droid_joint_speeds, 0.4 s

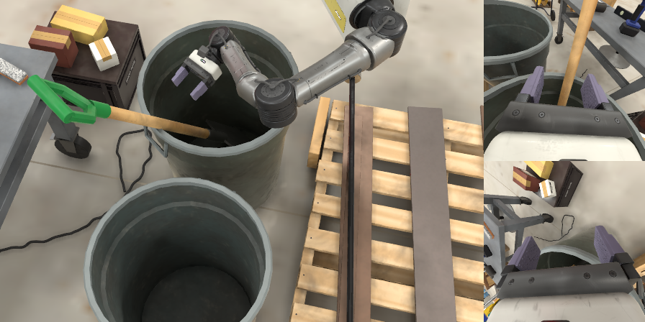R joints 84 62 -86 143 55 -107 164, 405 -293 710, 46 -34 -82, -89 -11 -45, 94. L joints 92 21 -108 110 20 -109 -65, 585 107 726, 86 44 -27, 46 -89 1, 65. Torso joints 9. Base. Camera 770 1202 2274, -14 -46 -88, -94 34 -3

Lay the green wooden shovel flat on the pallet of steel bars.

[0.00, -0.01, 0.00, 0.00, -0.01, 0.00, 0.01, 0.00, -0.26, -0.23, -0.20, -0.18, -0.18, -0.01, 0.22, 0.25, 0.002, 0.000, 0.000, 0.000]
